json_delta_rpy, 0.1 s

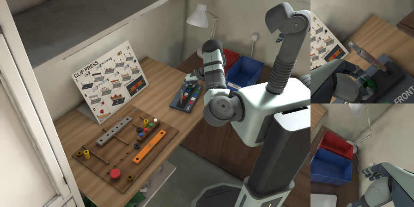R 428 -350 317, 0 0 -100, 100 0 0, 81, tips 13 -10 103, 18 89 104, 3 90 105, -11 90 102. L 562 100 49, 6 -2 -100, -63 -78 -2, 13, tips 13 -25 104, 21 -50 106, 5 -52 105, -9 -36 47. Base. Camera -575 667 1091, 69 -21 -69, -30 -95 0

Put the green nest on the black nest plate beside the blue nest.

{"left": {"position": {"x": 0.5, "y": -0.5, "z": -0.5}, "grip": 0.01}}
